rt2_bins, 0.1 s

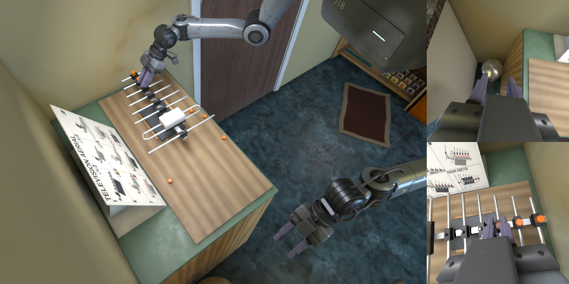R 539 -467 148, 60 13 -79, 22 -98 0, 15. L 371 317 207, 63 11 -77, 17 -99 0, 44. Base. Camera 642 371 967, -25 -48 -84, -91 42 4

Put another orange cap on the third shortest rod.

0 128 128 127 128 128 128 255 128 128 128 128 128 128 137 128 128 128
